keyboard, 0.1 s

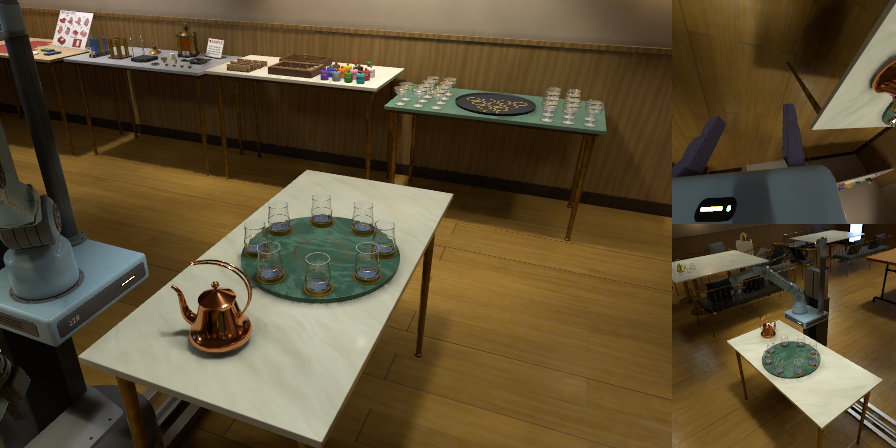R -451 598 539, 8 97 22, -9 -22 97, 72. Base. Camera 827, 0 47 88, 100 0 0

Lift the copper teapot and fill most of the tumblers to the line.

> d8 f4 w10 i2 e4 j1
